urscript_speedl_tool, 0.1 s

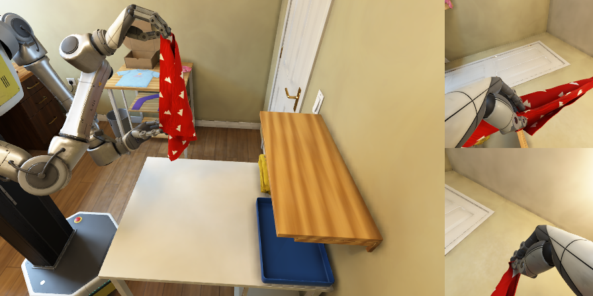R -149 186 694, 95 27 16, 27 -96 5, 0, tips 18 46 134, 26 54 136, 6 51 136, -11 47 129. L -200 505 676, 89 -34 -30, -32 0 -95, 10, tips 16 -38 135, 25 -66 135, 6 -64 136, -11 -65 131. Base. Camera 1697, 2 65 76, 100 -4 0

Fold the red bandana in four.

speedl(in_tool([0.000, 0.000, 0.000, 0.00, 0.00, 0.00]), a=5) # right
rq_move(255) # right
set_thumb([0.000, 0.000, 0.000]) # right
set_index([0.000, 0.000, 0.000]) # right
set_middle([0.000, 0.000, 0.000]) # right
set_ring([0.000, 0.000, 0.000]) # right
speedl(in_tool([0.002, 0.002, 0.006, 0.00, 0.00, 0.00]), a=5) # left
rq_move(249) # left
set_thumb([0.000, 0.000, 0.000]) # left
set_index([0.000, 0.014, 0.000]) # left
set_middle([0.000, 0.017, 0.000]) # left
set_ring([0.000, 0.018, 0.000]) # left
set_base([0.000, 0.000, 0.00])
